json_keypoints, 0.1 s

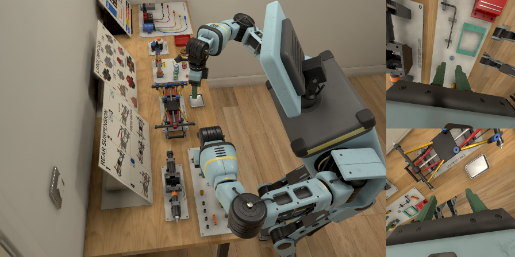R 449 -332 175, 1 0 -100, -33 -95 0, 70. L 450 34 72, 0 0 -100, -100 -1 0, 24. Base. Camera 604 795 1147, -8 -68 -73, -99 12 0
{"right": {"points": [448.6, -332.2, 294.5, 464.1, -289.7, 174.6, 434.7, -374.7, 174.4]}, "left": {"points": [449.7, 33.5, 191.9, 427.9, 33.8, 71.9, 472.0, 34.1, 72.0]}, "base": [0.0, 0.0, 0.000]}

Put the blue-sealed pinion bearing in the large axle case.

{"right": {"points": [448.6, -332.3, 294.5, 464.1, -289.8, 174.6, 434.7, -374.8, 174.4]}, "left": {"points": [447.4, 32.0, 173.9, 425.3, 32.0, 53.9, 469.4, 32.4, 53.9]}, "base": [-0.1, 0.0, 0.000]}
